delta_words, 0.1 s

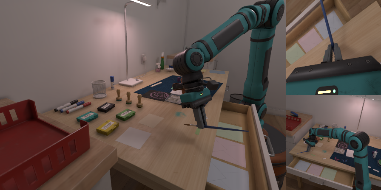R 209 287 448, 23 92 -32, -81 0 -59, 8. Camera 352, 0 37 93, 100 0 0

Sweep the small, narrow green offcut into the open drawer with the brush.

R right 19 up 8 away 14 tipnear 6 ccw 10 tipright 5 close 8
